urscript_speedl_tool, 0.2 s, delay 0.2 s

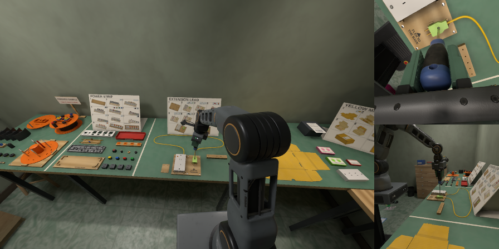R 51 546 476, -17 98 5, 32 0 95, 31. Base. Camera 745, 0 66 76, 100 0 0

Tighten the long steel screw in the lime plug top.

speedl(in_tool([-0.002, 0.000, -0.001, 0.37, -0.01, -2.11]), a=5)
rq_move(196)
set_base([0.000, 0.000, 0.00])
